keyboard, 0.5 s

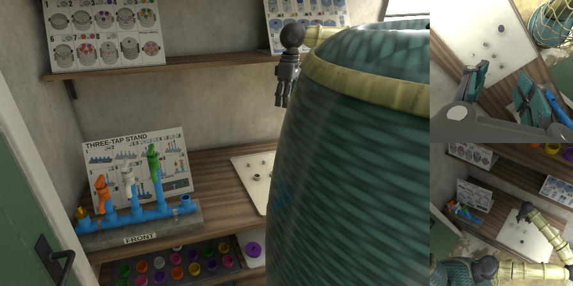R 264 315 896, 0 100 0, -62 0 -79, 56. Base. Camera 722, -2 48 88, 100 4 0

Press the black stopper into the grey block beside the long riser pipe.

B 0 0 -12.5
